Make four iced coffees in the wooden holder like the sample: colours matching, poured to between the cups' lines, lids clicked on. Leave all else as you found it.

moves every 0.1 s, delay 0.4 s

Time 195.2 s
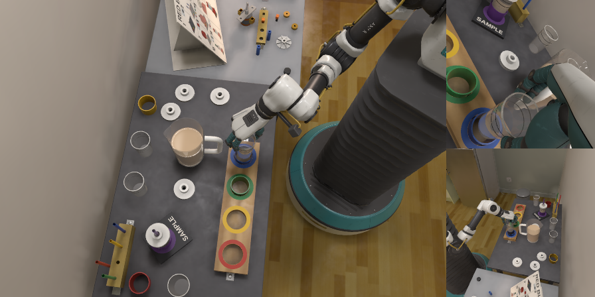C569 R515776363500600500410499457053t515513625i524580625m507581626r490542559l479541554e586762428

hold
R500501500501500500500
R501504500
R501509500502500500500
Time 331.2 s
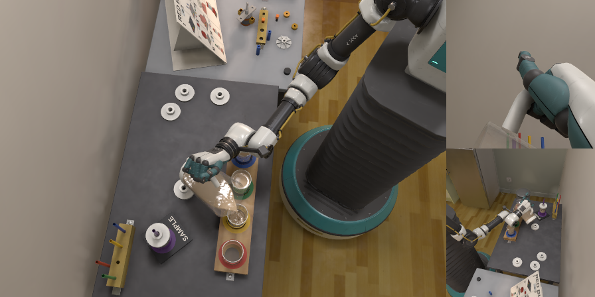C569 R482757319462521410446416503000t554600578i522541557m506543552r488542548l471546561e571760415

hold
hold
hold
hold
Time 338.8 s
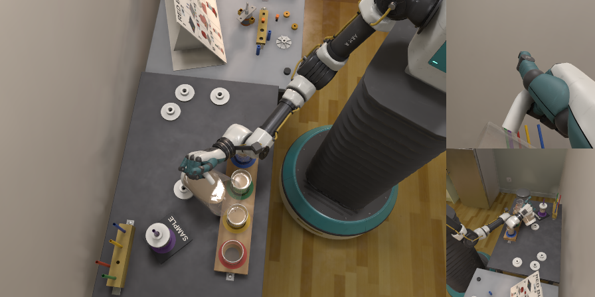C569 R478761322464515408436424512000t554600578i522541558m506543552r488542548l471546561e570759414

hold
hold
hold
hold
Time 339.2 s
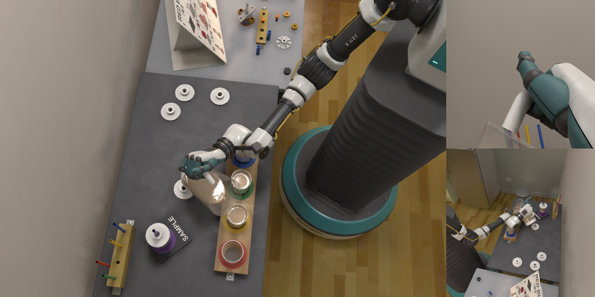C569 R478761322464515408436424512000t554600578i522541558m506543552r488542548l471546561e570759414

hold
hold
hold
hold
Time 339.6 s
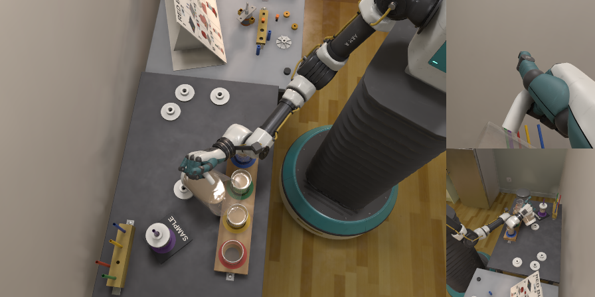C569 R478761322464515408436424512000t554600578i522541558m506543552r488542548l471546561e570759414

hold
hold
hold
hold
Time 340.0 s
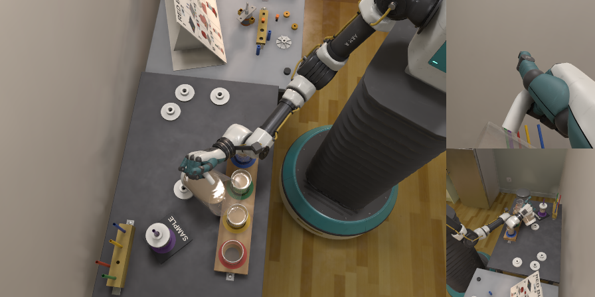C569 R478761322464515408436424512000t554600578i522541558m506543552r488542548l471546561e570759414

hold
hold
hold
hold
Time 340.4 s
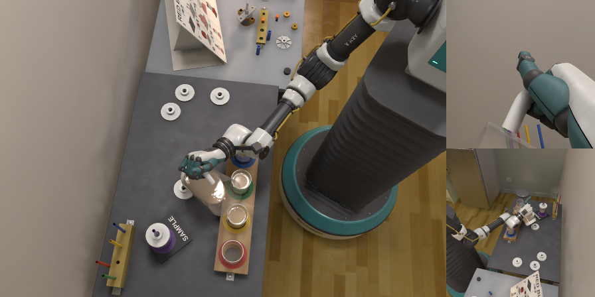C569 R478761322464515408436424512000t554600578i522541558m506543552r488542548l471546561e570759414

hold
hold
hold
hold
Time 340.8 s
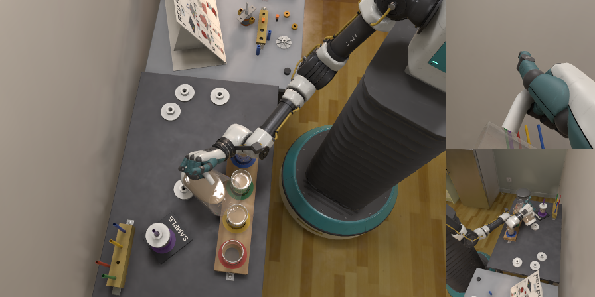C569 R478761322464515408436424512000t554600578i522541558m506543552r488542548l471546561e570759414

hold
hold
hold
hold
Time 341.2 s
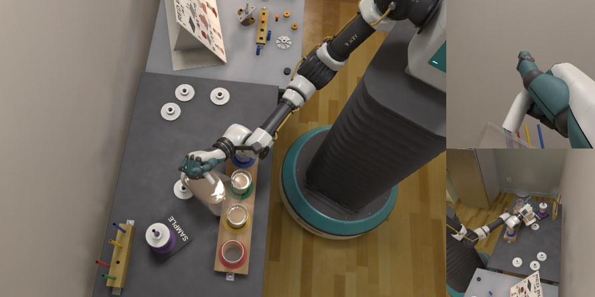C569 R478761322464515408436424512000t554600578i522541558m506543552r488542548l471546561e570759414

hold
hold
hold
hold
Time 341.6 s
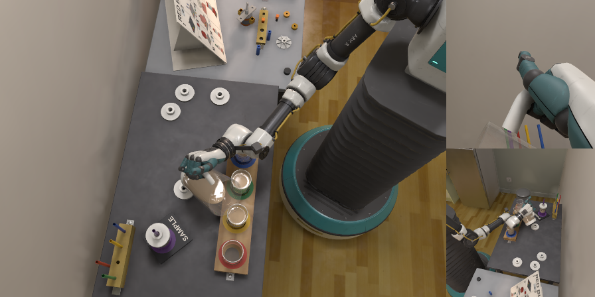C569 R478761322464515408436424512000t554600578i522541558m506543552r488542548l471546561e570759414

hold
hold
hold
hold
